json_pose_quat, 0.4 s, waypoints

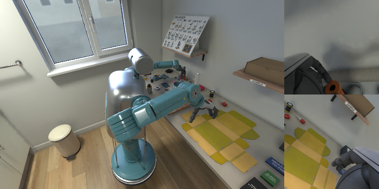R 382 -385 1042, 0 0 -100, 100 0 0, 96, tips 15 -12 123, 21 106 124, 4 106 125. L 747 433 807, 21 -21 -95, -71 -71 0, 13, tips 17 -27 106, 17 -65 108, 6 -44 66. Base. Camera 20 -790 1541, 15 81 -57, 97 -24 -9
{"right": {"position": [0.382, -0.385, 1.042], "rotation": [0.000, -0.707, -0.707, 0.000], "gripper": 0.096, "thumb": [0.015, -0.012, 0.123], "index": [0.021, 0.106, 0.124], "middle": [0.004, 0.106, 0.125]}, "left": {"position": [0.747, 0.433, 0.807], "rotation": [0.057, 0.913, -0.379, 0.139], "gripper": 0.013, "thumb": [0.017, -0.027, 0.106], "index": [0.017, -0.065, 0.108], "middle": [0.006, -0.044, 0.066]}, "base": [0.000, 0.000, 0.000]}

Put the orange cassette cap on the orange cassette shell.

{"left": {"position": [0.747, 0.433, 0.798], "gripper": 0.010, "thumb": [0.017, -0.028, 0.106], "index": [0.018, -0.062, 0.107], "middle": [0.006, -0.045, 0.066]}}
